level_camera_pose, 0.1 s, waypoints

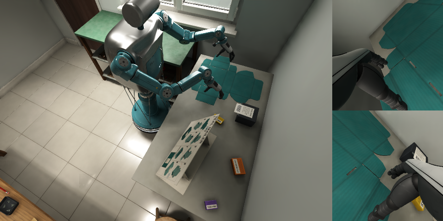R 286 977 712, -8 100 3, 91 9 -41, 96, tips 15 -12 123, 21 106 124, 4 106 125. L 425 960 1061, -7 100 3, -90 -8 42, 96, tips 15 12 123, 21 -106 124, 4 -106 125. Base. Camera 1805, -5 86 51, 100 6 0
R571744428492600503591509459096t500500500i500500500m500500500 L606740515493600503410492542096t500500500i500500500m500500500 B500500500

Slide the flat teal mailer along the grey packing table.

R572745429493600504591508459096 L614744521492600504410492542096
